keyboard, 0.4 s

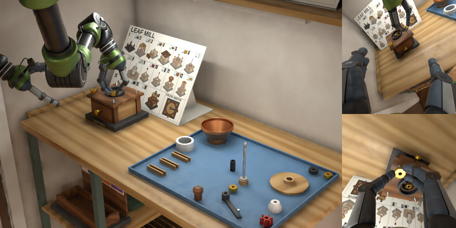R -220 732 1705, -5 100 2, -95 -6 29, 16, tips 0 -16 145, 12 16 146, -12 17 146. L -416 669 1621, 68 46 57, 29 54 -79, 126, tips 0 75 145, 12 -74 147, -12 -74 147. Base. Camera 880, -1 44 90, 100 3 0

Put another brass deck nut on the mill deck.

R> a1 f9 s1 q1 l1 x15
